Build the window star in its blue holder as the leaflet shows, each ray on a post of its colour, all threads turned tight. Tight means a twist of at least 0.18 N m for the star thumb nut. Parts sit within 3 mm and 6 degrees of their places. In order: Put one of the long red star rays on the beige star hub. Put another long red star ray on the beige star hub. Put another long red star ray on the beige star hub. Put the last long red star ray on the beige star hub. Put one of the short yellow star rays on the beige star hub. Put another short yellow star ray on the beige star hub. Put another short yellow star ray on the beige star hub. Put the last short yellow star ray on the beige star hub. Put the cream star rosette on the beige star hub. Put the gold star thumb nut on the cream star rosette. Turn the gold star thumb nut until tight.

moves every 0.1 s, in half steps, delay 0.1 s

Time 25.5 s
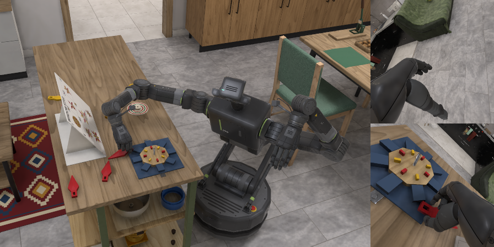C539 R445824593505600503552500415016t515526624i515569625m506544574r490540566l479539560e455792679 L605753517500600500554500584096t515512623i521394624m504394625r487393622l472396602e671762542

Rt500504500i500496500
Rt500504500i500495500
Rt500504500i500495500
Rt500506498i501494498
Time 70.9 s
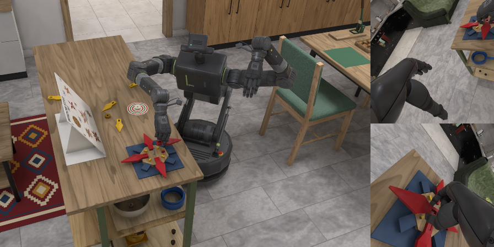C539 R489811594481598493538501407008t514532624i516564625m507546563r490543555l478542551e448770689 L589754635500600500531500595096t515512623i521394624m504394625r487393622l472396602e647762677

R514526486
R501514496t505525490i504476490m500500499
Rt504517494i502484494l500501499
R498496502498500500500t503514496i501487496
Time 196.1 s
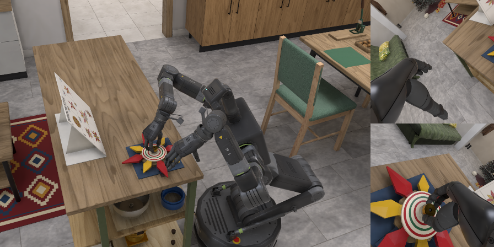C539 R478813585500600500433500426021t519527624i525563626m504561625r490542556l478542551e491771683 L510753505500600500598500521096t515512623i521394624m504394625r487393622l472396602e576761476

R502498502500490500500
R502498502500470500500
R500498502500454500500
R499498504500448500500m501484492
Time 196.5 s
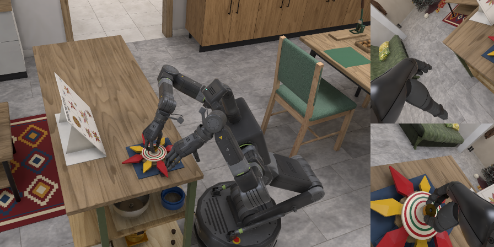C539 R478813585500600500439500421021t514527624i526563626m504563625r490543556l478542551e491772684 L510753505500600500598500521096t515512623i521394624m504394625r487393622l472396602e576761476

R499498504500460500500
R499498504500478500500
Rt502532487
hold
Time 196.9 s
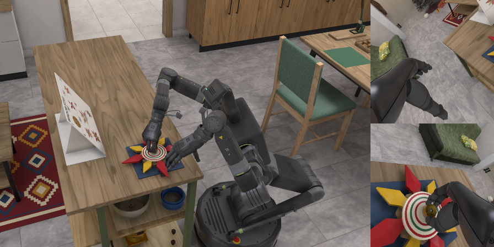C539 R478813585500600500463500407021t511527624i526562626m505564625r490543556l478542551e490777685 L510753505500600500598500521096t515512623i521394624m504394625r487393622l472396602e576761476

hold
R497498505500482500500t503527491i495483494m501487495
R497498505500462500500t503523493i495485495m501489496
R497498505500450500500t503520494i496486495m501490496
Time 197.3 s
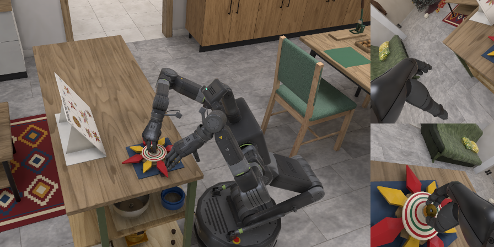C539 R478813585500600500467500406021t510527624i526562626m505564625r490543556l478542551e490778685 L510753505500600500598500521096t515512623i521394624m504394625r487393622l472396602e576761476

R499498504500452500500t501515496i497489496m500493497e492520489
R499498504500468500500t499505499i499496499m500498499
Rt498500500i500500499m500501500
Rt498499500i500501500m500501500
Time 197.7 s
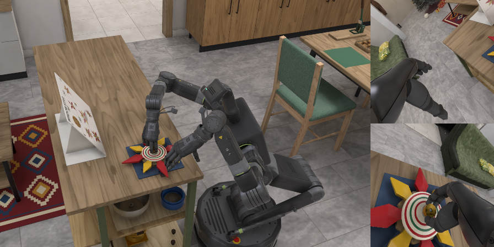C539 R478813585501600500496500400023t513526624i526563626m506564625r490543556l478542551e489782684 L510753505500600500598500521096t515512623i521394624m504394625r487393622l472396602e576761476

Rt498498500i500501500m500501500
Rt499498500i499501500m500502500
Rt500495500i499505500m500505500r500499501l500499501
Rt502493500i499511499m500510500r500499504
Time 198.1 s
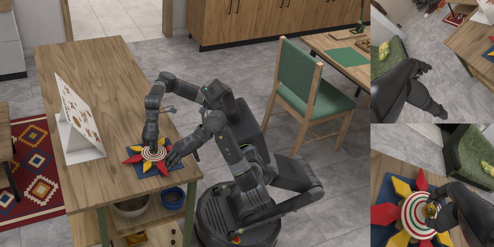C539 R478813585501600500497500400028t511523624i526567626m506567626r490543556l478542551e488782684 L510753505500600500598500521096t515512623i521394624m504394625r487393622l472396602e576761476

Rt503496500i499511498m500507499l501498505
Rt503498500i498505499r500499507l501499503
Rt502501500i499500500l501499506
Rr500499505l500499504
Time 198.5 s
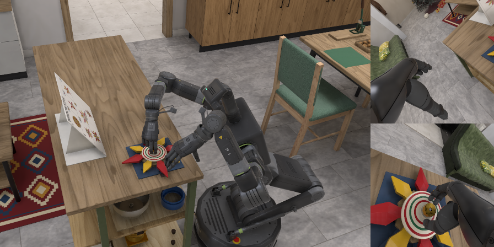C539 R478813585501600500497500400042t514518624i524577625m506575625r490541562l479540555e488782684 L510753505500600500598500521096t515512623i521394624m504394625r487393622l472396602e576761476

Ri500498500r500500502l500499504
Rt501500500r500500502
Rr500500501
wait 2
R500482502
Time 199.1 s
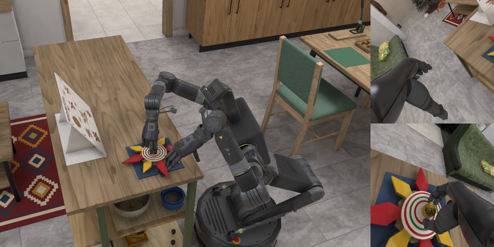C539 R478813585501600500497500400040t515519624i524574625m506575625r490540566l478539559e488782684 L510753505500600500598500521096t515512623i521394624m504394625r487393622l472396602e576761476

R500464502
R502444502
R502434502
R502438502
